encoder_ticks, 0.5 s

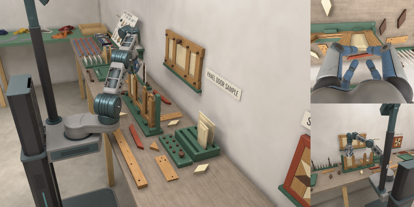R joints 20 -72 40 37 -64 94 72, 466 351 253, 16 10 -98, 70 69 19, 41, tips 0 -31 156, 30 0 157, 0 30 156, -30 0 156. Torso joints 594. Base. Camera 23 -1193 888, 32 81 -49, 93 -36 2
2274,1225,2506,2474,1319,3120,2866,41,0,-31,156,30,0,157,0,30,156,-30,0,156,594,0,0,2048

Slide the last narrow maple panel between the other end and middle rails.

2124,1413,2299,2644,1482,3125,2649,46,0,-32,157,33,0,158,0,33,156,-33,0,157,594,0,0,2048
